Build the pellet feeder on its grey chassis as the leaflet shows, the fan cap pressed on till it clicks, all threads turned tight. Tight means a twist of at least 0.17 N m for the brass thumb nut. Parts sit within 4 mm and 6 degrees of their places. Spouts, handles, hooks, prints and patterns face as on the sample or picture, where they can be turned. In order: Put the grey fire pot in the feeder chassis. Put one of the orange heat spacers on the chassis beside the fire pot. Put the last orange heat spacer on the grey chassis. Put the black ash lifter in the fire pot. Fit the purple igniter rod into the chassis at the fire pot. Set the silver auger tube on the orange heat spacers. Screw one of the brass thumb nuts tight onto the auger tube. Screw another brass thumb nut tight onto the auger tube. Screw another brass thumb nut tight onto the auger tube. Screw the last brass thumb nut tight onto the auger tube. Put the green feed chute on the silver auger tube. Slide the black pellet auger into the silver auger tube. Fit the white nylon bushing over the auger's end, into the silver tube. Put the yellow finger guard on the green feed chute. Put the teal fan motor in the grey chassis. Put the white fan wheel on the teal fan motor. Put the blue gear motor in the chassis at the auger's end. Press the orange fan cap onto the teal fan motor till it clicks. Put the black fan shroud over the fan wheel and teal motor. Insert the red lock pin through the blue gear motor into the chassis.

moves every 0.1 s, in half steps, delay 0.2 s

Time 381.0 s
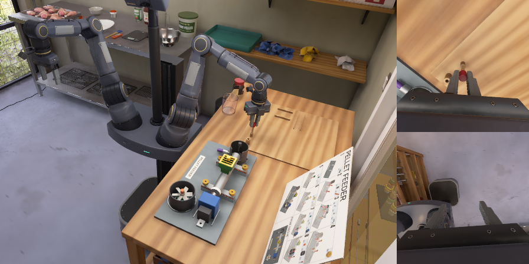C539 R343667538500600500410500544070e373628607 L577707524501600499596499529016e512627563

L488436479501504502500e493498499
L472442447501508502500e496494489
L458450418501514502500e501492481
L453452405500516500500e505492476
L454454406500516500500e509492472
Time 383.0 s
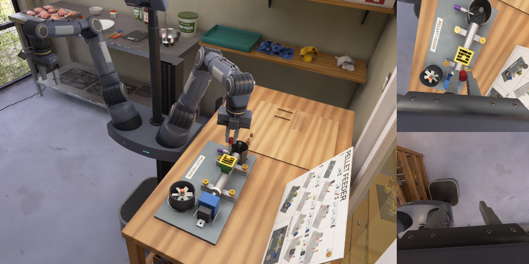C539 R343667537500600500410500544070e373628607 L536668443500600501598500482016e516623518

L452534406498516501500
L452534406498516501500
L452536406497518499500
L452536406499518498500
L455540413500516500500
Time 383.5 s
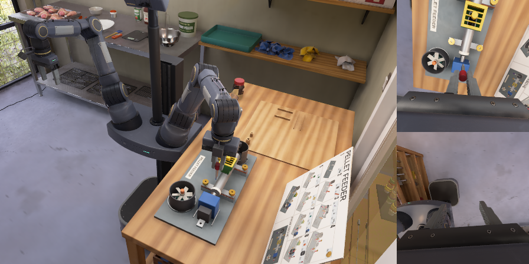C539 R343667537500600500410500544070e373628607 L523676417499600500595501468016e512630496

L457554416498514501500
L471570436498510501500
L484588468
L495590491
L499570503
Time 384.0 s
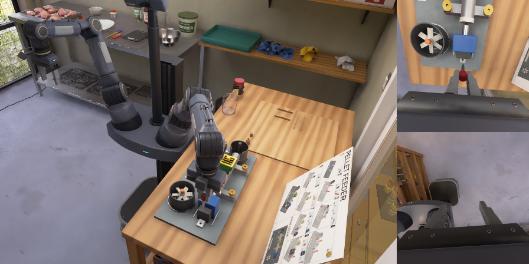C539 R343667537500600500410500544070e373628607 L513691396500600500590500456016e506643474

L500544504
hold
L501502502
L501496502500502500500
hold
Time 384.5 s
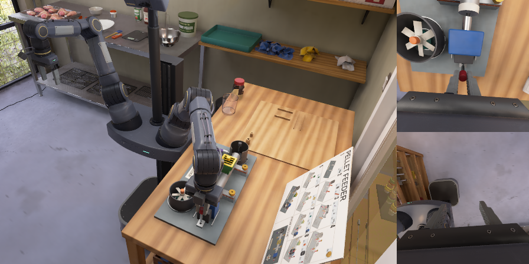C539 R343667537500600500410500544070e373629607 L513704396500600500590500456016e507643474

hold
L499508503502500499500
L499516503
L499522503502500499500
L502520503
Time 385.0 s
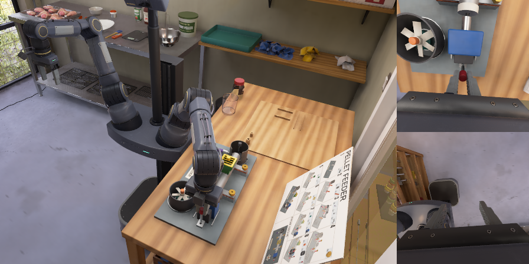C539 R343667537500600500410500544070e373628607 L513705396500600501590500456016e506644474

L502520503
L501516502
L499510503
hold
hold
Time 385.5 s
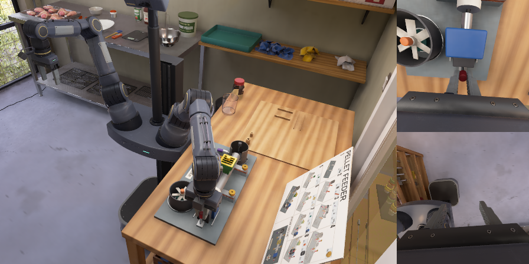C539 R343667537500600500410500544070e373628607 L513711396500600501590500456016e507644473

hold
hold
L502498503
L500498504
hold
L500498504
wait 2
L502498503500500500513
hold
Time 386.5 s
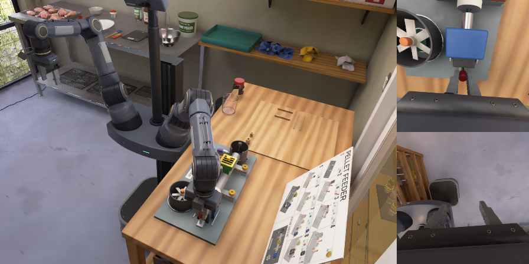C539 R343667537500600500410500544070e373629607 L513711396500600501590500456016e507644473

hold
L500498504
hold
hold
hold
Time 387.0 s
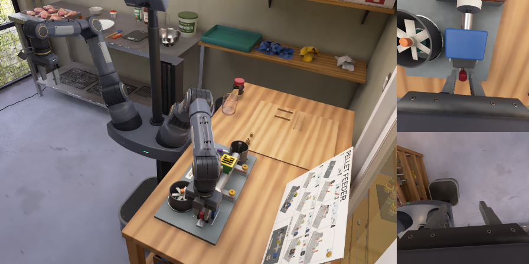C539 R343667537500600500410500544070e373629607 L513711397500600501590500456029e507644474

hold
L501480502
L500458504500500500540
L497444515500500500540
L494442531500500500540
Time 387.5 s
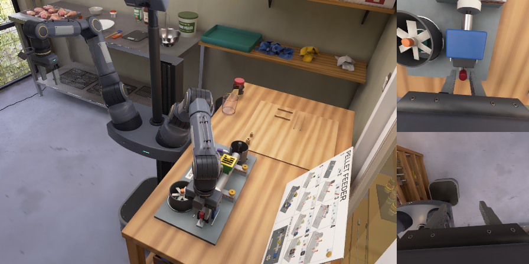C539 R343667537500600500410500544070e373628607 L513708396500600501590500456029e507644474

L493436552500500500540
L489434570500500500532
L487432579
L487434579
L489436575
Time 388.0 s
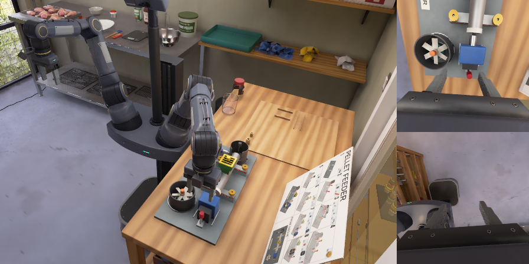C539 R343667537500600500410500544070e373628607 L511693408500600501590500456069e507636483

L489440570500500500500
L492452555
L494466542
L498482522
L499494510
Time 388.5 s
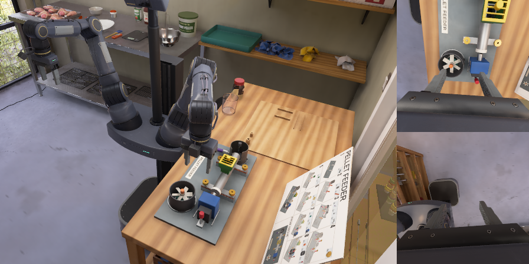C539 R343667537500600500410500544070e373628607 L508679424500600500590500456070e510627501

hold
L501500502
hold
hold
hold
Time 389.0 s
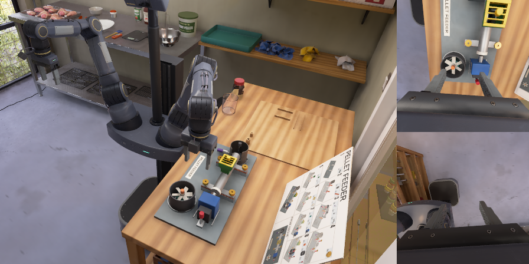C539 R343667537500600500410500544070e373628607 L508678426500600501590500456070e511626503

hold
hold
hold
hold
hold
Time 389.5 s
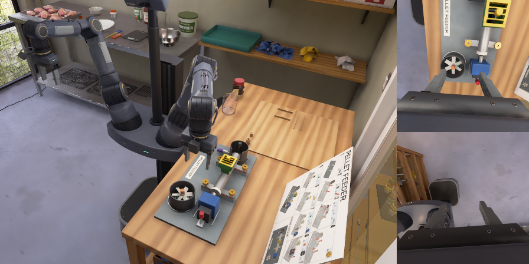C539 R343667537500600500410500544070e373628607 L508678426500600501590500456070e511626503

done
